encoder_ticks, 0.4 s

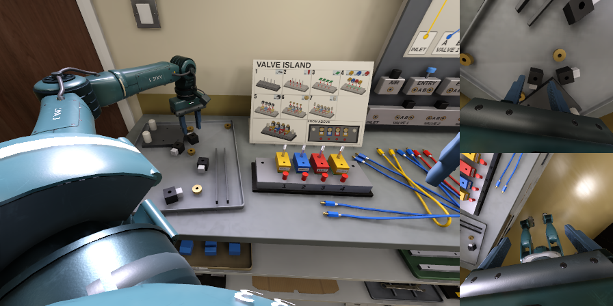R joints 126 25 -89 103 -55 98 -99, 349 -51 1206, 0 0 -100, 0 -100 0, 110. L joints 89 82 -91 75 -89 88 76, 408 589 971, -1 0 -100, -99 12 1, 46. Torso joints 416. Base. Head 46 40. Camera 89 61 1354, 54 55 -64, 72 -70 0
3477,2330,1038,3216,1426,3161,920,110,3058,2977,1013,2897,1030,3051,2916,46,416,0,0,2048,2569,2502

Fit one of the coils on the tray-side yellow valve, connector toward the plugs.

3477,2329,1038,3216,1426,3161,920,110,3045,2975,1009,2889,1034,3032,2909,46,416,0,0,2048,2567,2502
